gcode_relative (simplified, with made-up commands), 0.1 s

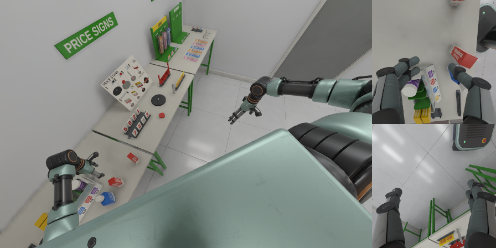R 358 -508 290, 0 0 -100, 0 100 0, 126, tips 0 -75 146, 12 74 147, -12 74 147. L 443 370 168, 0 0 -100, -87 -50 0, 57, tips 0 38 145, 12 -37 147, -12 -36 146. Base. Camera 115 -29 911, 46 -21 -86, -42 -91 0

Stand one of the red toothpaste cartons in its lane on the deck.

T2 G91 G1 X3.9 Y-20.6 Z5.6 A0.0 B-0.1 C0.1 S49.6
